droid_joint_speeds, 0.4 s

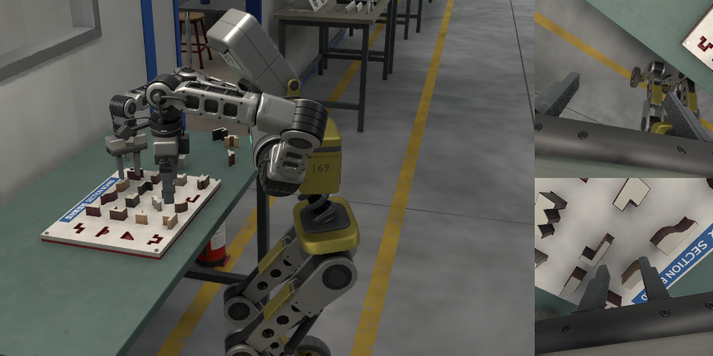R joints 102 36 -97 94 99 -90 -61, 470 -148 85, 1 0 -100, 87 49 1, 40. L joints 12 133 7 102 136 -99 14, 303 385 294, 0 0 -100, 0 -100 0, 110. Torso joints 286. Base. Camera 185 1669 907, -6 -90 -42, -100 7 -1

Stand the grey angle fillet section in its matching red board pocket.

[0.14, 0.79, -0.09, 0.68, -0.02, -0.03, 1.16, 0.64, 0.00, 0.00, 0.00, 0.00, 0.00, 0.00, 0.00, 0.00, 0.000, 0.000, 0.000, 0.000]
